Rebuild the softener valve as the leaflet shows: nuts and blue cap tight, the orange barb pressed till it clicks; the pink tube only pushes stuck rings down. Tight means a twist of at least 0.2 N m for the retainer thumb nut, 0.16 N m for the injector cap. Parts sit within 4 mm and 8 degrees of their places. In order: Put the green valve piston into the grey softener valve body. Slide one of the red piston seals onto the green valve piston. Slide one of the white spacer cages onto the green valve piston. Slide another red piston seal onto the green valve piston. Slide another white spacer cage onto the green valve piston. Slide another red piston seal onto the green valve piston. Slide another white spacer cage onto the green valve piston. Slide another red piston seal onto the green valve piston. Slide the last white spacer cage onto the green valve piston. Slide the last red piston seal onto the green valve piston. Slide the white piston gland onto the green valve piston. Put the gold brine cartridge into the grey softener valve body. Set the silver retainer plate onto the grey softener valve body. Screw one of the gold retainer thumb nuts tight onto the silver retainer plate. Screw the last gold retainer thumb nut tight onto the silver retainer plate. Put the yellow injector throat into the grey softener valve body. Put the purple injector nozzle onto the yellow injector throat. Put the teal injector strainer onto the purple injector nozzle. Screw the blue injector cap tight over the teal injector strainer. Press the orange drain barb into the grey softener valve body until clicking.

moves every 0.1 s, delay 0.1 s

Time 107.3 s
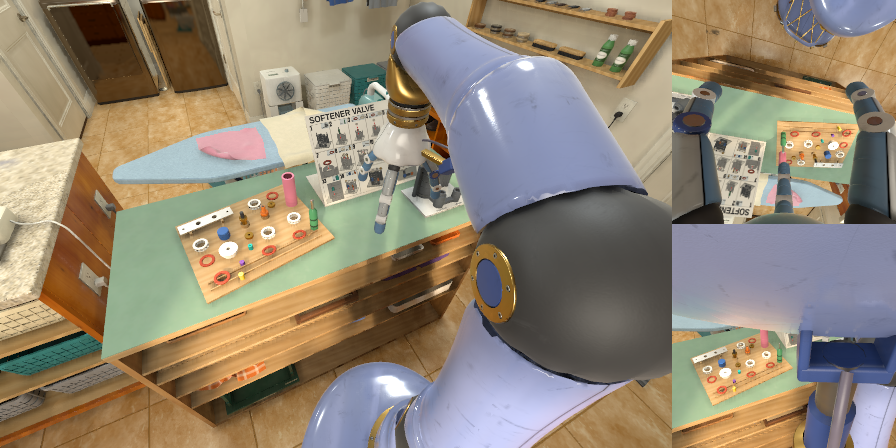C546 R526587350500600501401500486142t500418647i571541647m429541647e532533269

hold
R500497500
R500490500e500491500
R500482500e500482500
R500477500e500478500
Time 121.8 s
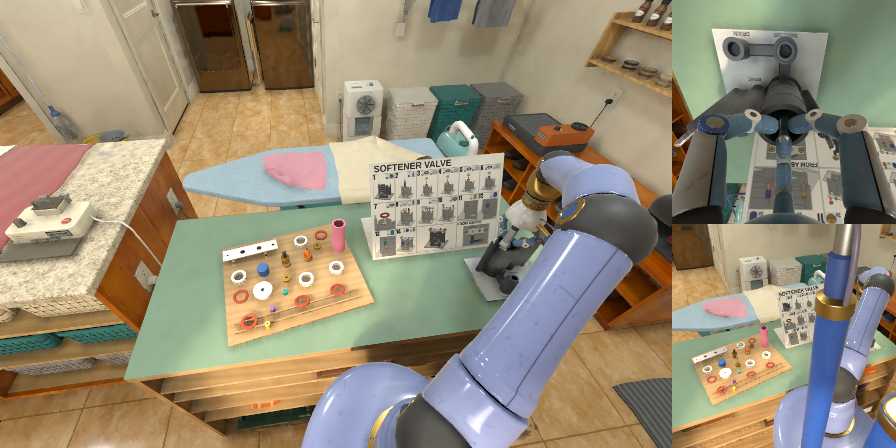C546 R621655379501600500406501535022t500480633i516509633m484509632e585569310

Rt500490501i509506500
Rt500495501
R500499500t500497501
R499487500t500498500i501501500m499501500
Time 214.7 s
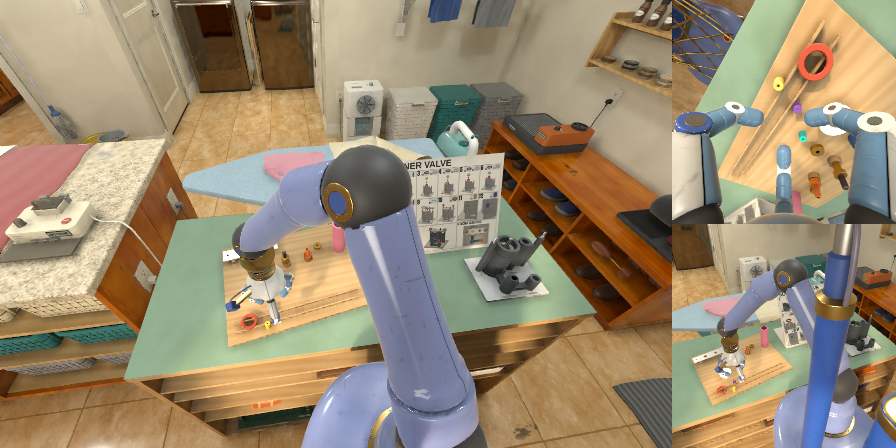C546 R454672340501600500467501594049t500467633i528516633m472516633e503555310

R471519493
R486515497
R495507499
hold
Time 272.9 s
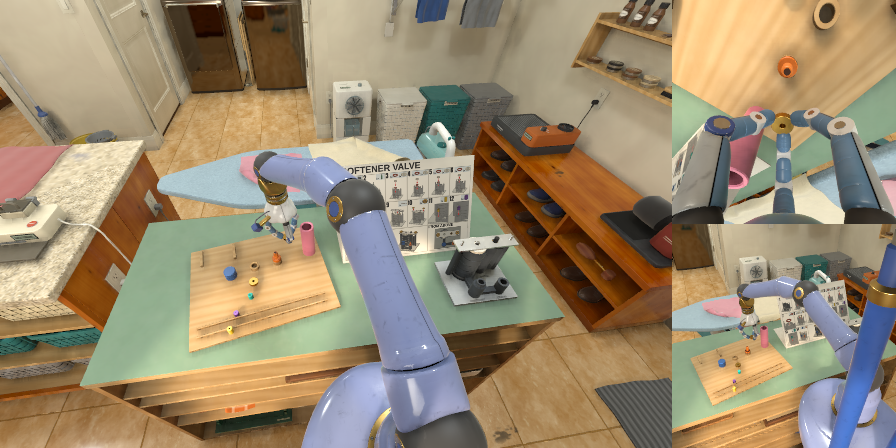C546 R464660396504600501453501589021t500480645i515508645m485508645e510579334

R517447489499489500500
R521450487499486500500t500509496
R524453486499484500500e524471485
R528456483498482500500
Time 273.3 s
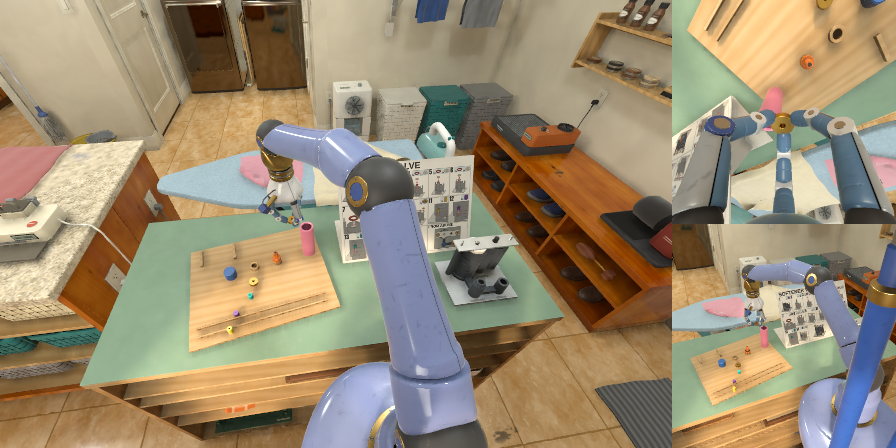C546 R471641392504600502440501580020t500480645i515508645m485509644e516567328

R532457481498480500500
R537460478498478500500
R542462476499475500500
R546465476499473500500
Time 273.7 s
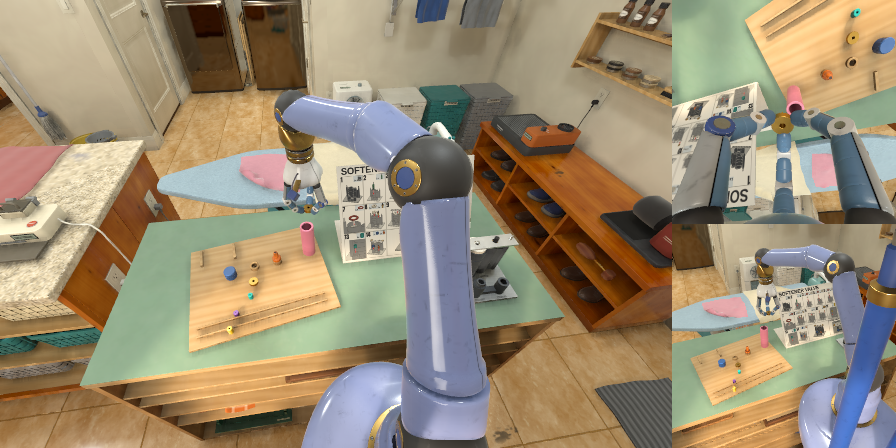C546 R487621382503600502415501553020t500480645i515508645m485509644e532550314

R549467475498472500500
R552470476498470500500
R555473477498469500500
R558477480498469500500
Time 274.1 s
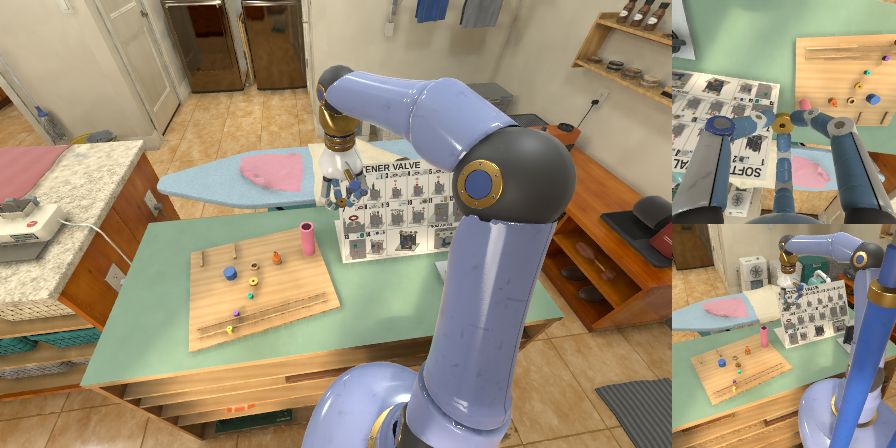C546 R509608372502600503401501512020t500480645i515508645m485509644e542540297

R560480483499469500500
R563483487499469500500
R565485491499469500500i488493493m510494495e511496482
R565489498499471500500e516500492
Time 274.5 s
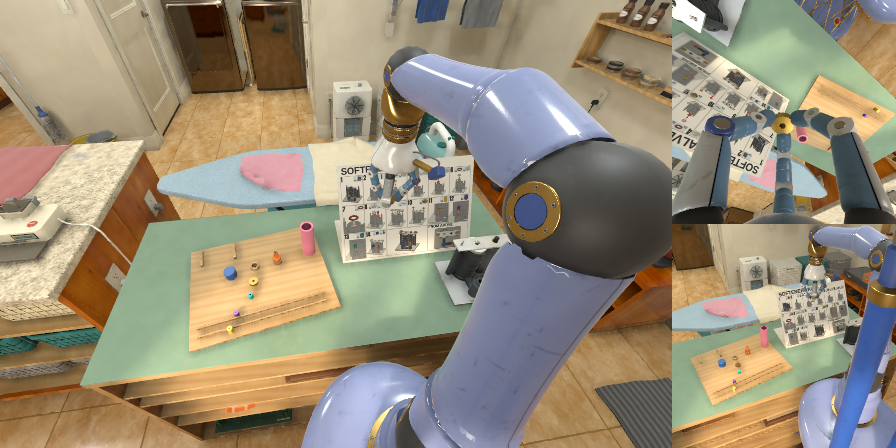C546 R532601366500600503404501472020t500480645i515508645m485509644e544536286

R564493502500473500500e520503499
R558499506500476499500e524506505
R553503509500479499500
R548510511500482499500
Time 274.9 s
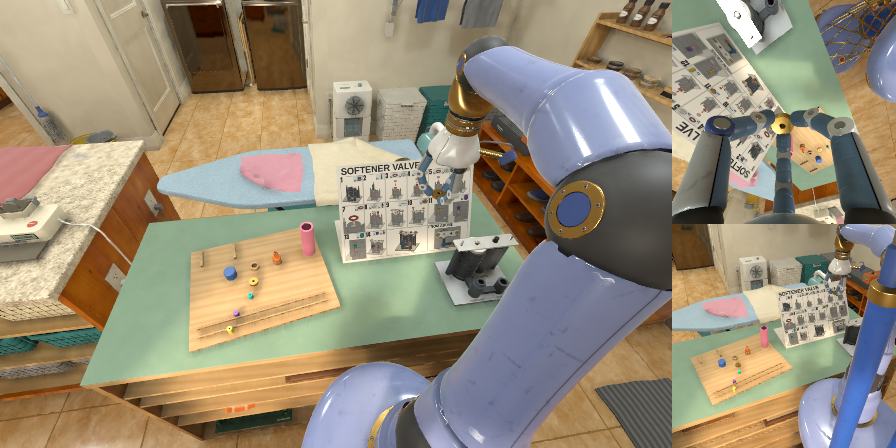C546 R561600368499600503424501435020t500480645i515508644m485508644e556539286

R544515511501485500500
R538521511501487500500
R533527510501489499500
R526533510501490499500
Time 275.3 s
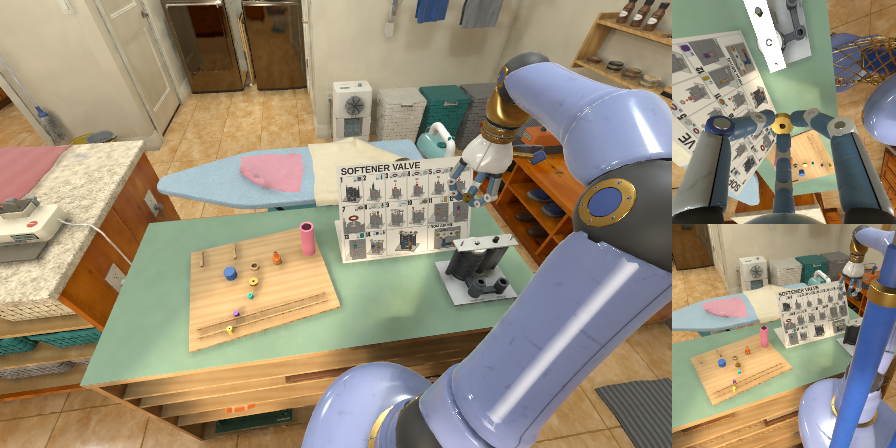C546 R576607372498600503437501422020t500480645i515508644m485508644e564543290

R521538508501491499500
R516544506501493499500
R511548504501495500500
R505545502
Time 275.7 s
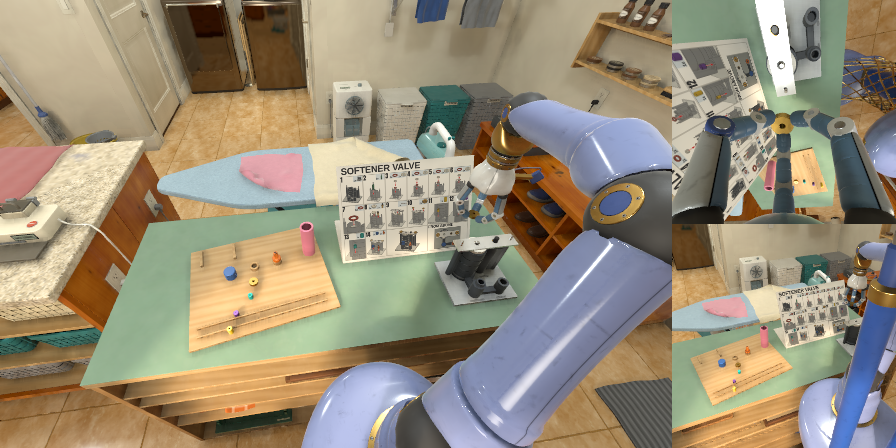C546 R585624375499600503447502415020t500480645i515508644m485508644e572549294

R502538501500499500500
R500523500
hold
R499500499
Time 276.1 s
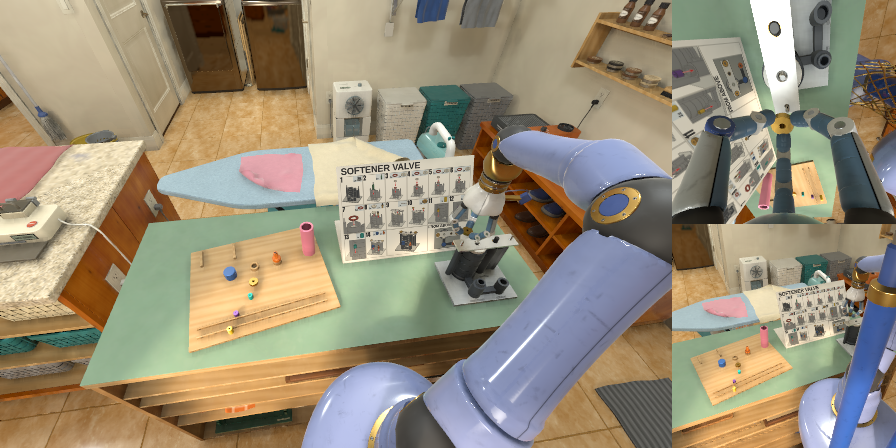C546 R586638376498600503449501414020t500480645i515508644m485508644e577553297

hold
R500500500i489492494
R499505498501500499500
R498511495502500499500
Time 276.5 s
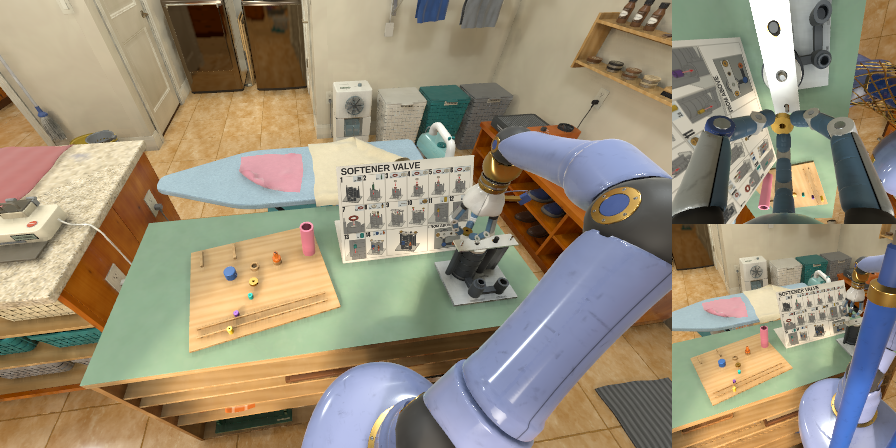C546 R586638376498600503449502414020t500480645i515508644m485508644e577553297

R498512495
R499511498
R500509500
R500507500
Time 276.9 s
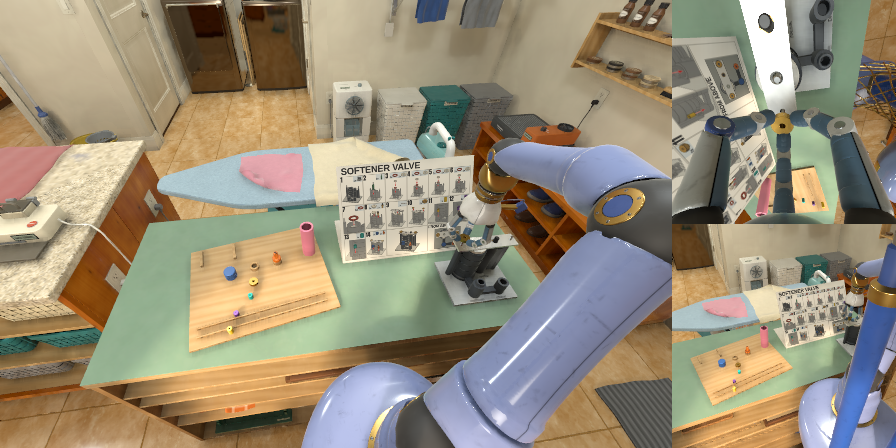C546 R586644374499600505449503414020t500480645i515508644m485508644e577552296

R500504500
hold
hold
hold
R500501500t500512495i486491492m512493494
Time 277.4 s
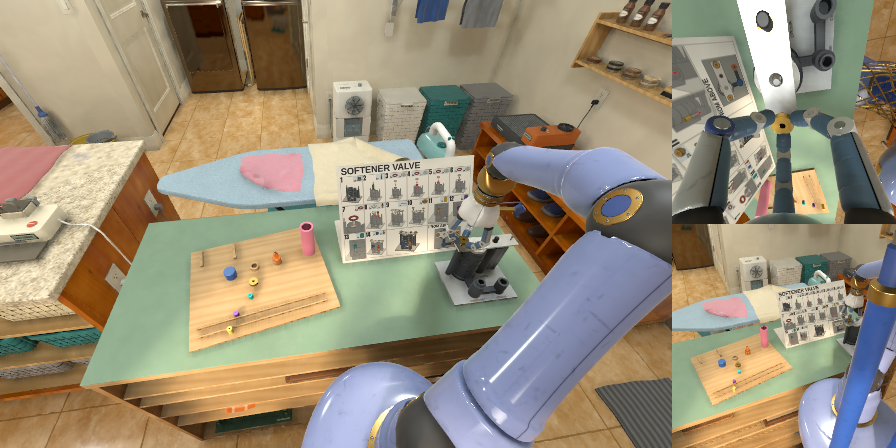C546 R586645375499600505449504414020t500480645i515508644m485508644e577553296

R500504500t500513494i484490490m514492493
R500505500t500514494
R500504500500504500500m515491492
R499503499500524500500i484490490e496498502
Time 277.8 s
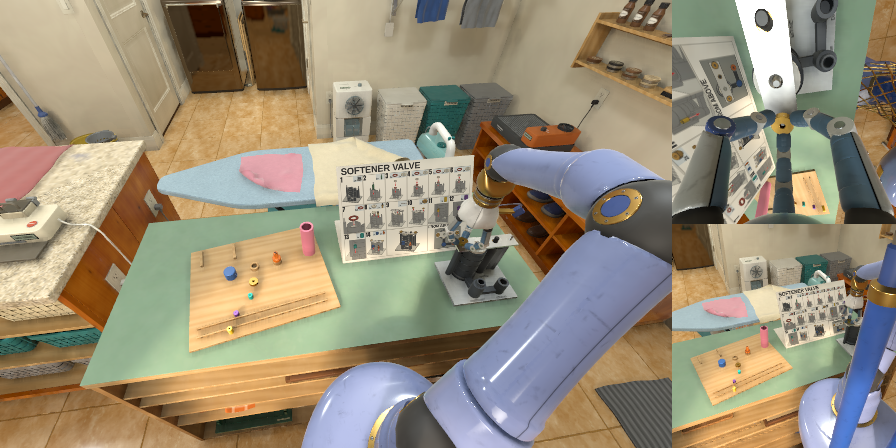C546 R586647375499600505447504415020t500481645i515508644m485509645e577553297

R499501499500545500500
R500501499500555500500
R500501499499557500500
R500501499499559500500
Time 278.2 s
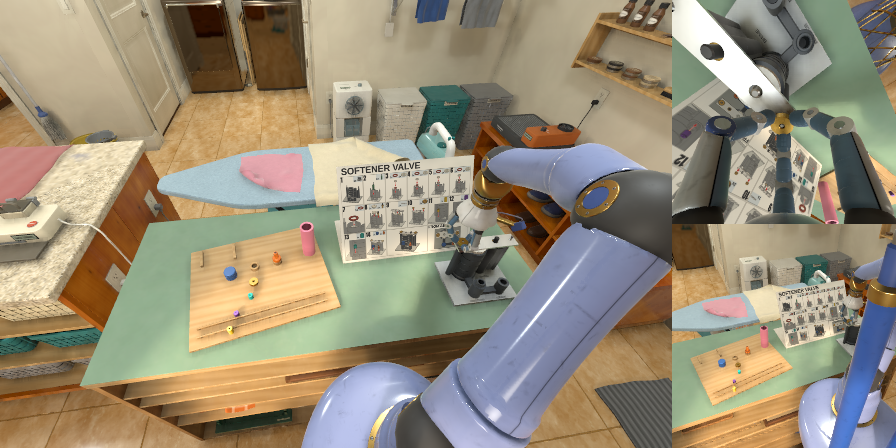C546 R586647375502600505407504463019t500480645i514507644m485508645e574551298

R501501499499558500500
R501501499499558499500
R501502498499558499500
R501501498499558500500
